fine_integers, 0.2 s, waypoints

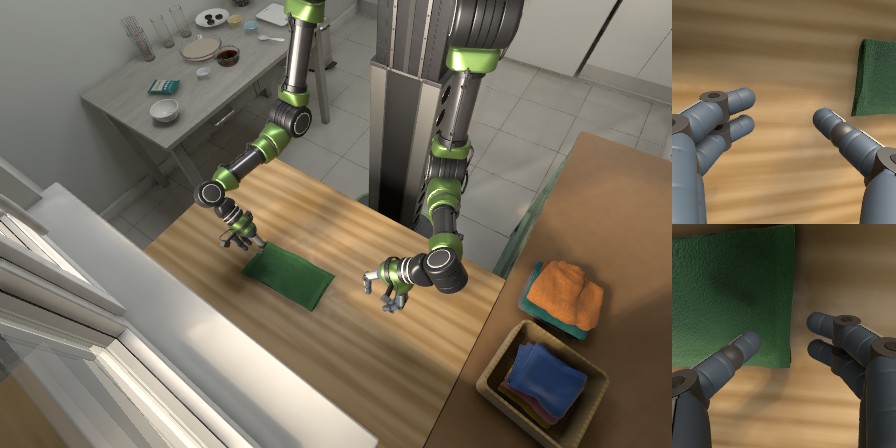R 573 -168 860, 5 9 -99, 14 -99 -9, 35, tips 0 -26 146, 12 25 147, -12 25 147. L 530 270 956, 28 -21 -94, -1 -98 22, 44, tips 0 31 145, 12 -30 146, -12 -30 147. Base. Camera 820 407 1833, -40 -35 -85, -57 82 -7
57341,-16790,86032,-30442,-2033,-875,3474,0,-2644,14589,1151,2538,14716,-1152,2541,14685,52953,26992,95650,28944,308,4135,4379,0,3101,14542,1152,-2957,14646,-1152,-3019,14696,0,0,0

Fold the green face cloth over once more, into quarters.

57813,-16438,84415,-30512,-1605,-326,3460,0,-2653,14585,1151,2552,14711,-1151,2533,14675,53275,28293,96221,28883,911,3649,4360,0,3120,14542,1152,-2951,14643,-1151,-3037,14693,4,4,0
